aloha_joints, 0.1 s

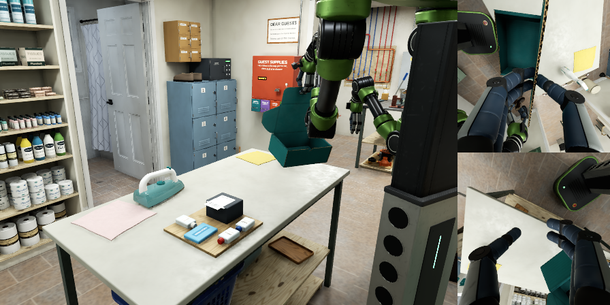R joints 10 1 131 -16 -95 -162, 461 -322 325, -1 0 -100, -82 57 0, 40, tips 0 -29 146, 12 28 146, -12 28 146. L joints -37 31 128 -27 -110 -169, 508 -20 524, 21 -1 -98, 98 -8 21, 0, tips 0 9 145, 12 -5 146, -12 -5 146. Torso joints 841. Base. Camera -612 926 671, 85 -43 -29, -45 -89 0
[-0.639, 0.545, 2.235, -0.464, -1.914, -2.941, 0.00, 0.000, 0.009, 0.145, 0.012, -0.005, 0.146, -0.012, -0.005, 0.146, 0.178, 0.022, 2.283, -0.274, -1.652, -2.829, 0.32, 0.000, -0.029, 0.146, 0.012, 0.028, 0.146, -0.012, 0.028, 0.146, 0.841, 0.000, 0.000, 0.000]

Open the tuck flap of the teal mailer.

[-0.639, 0.545, 2.237, -0.464, -1.915, -2.942, 0.00, 0.000, -0.005, 0.138, 0.012, 0.013, 0.135, -0.012, 0.011, 0.137, 0.177, 0.021, 2.285, -0.274, -1.652, -2.829, 0.32, 0.000, -0.029, 0.146, 0.012, 0.028, 0.146, -0.012, 0.028, 0.146, 0.841, 0.034, -0.036, 0.044]
